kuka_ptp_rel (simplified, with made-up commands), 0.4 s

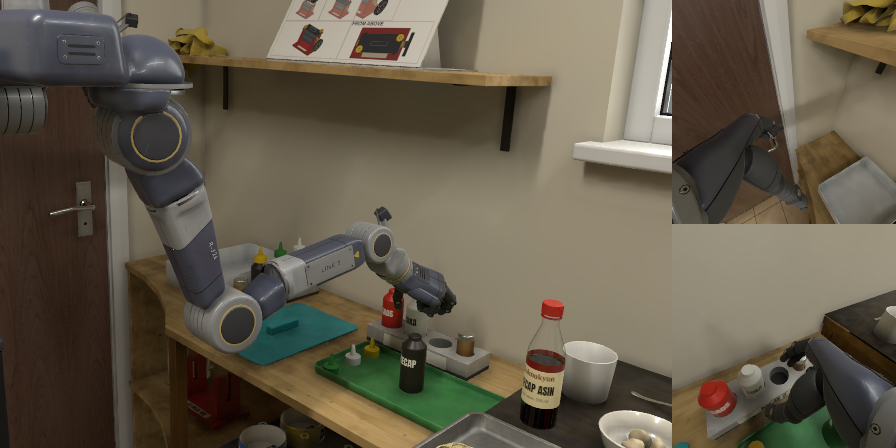R joints 13 26 -6 75 -2 -51 54, 654 -273 126, 42 37 -83, 67 -75 1, 68, tips 15 5 124, 24 88 125, 6 88 126, -10 41 62, -21 39 57. L joints 89 98 -61 111 64 -98 107, 436 458 462, 47 -7 -88, -14 -99 0, 96, tips 15 12 123, 21 -106 124, 4 -106 125, -13 -107 122, -28 -104 102. Torso joints 713. Base. Camera -383 -975 602, 72 65 -25, 68 -73 5

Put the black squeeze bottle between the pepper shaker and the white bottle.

R: PTP_REL {A1 12.95, A2 -7.66, A3 3.13, A4 12.36, A5 19.22, A6 -8.06, A7 -26.59}
R: GRIP(68.9)
R: SET_ring({ring_x 0.0, ring_y 0.0, ring_z 1.9})
R: SET_little({little_x -0.4, little_y -0.2, little_z 1.4})
L: PTP_REL {A1 -0.10, A2 -0.01, A3 -0.10, A4 -0.11, A5 -0.06, A6 0.05, A7 -0.01}
